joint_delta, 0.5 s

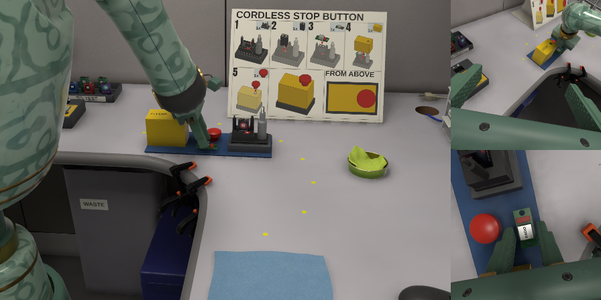R joints 22 19 -22 73 41 -112 -36, 437 -346 34, -3 -34 -94, -100 5 1, 29. L joints 12 43 -31 130 -139 55 -26, 393 88 285, 44 -75 -49, -85 -52 4, 110. Torso joints 416. Base. Camera -666 -450 625, 87 4 -49, 5 -100 0

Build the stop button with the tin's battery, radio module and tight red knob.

R500503494495496518492471 L500500500500501500500500 B500500500
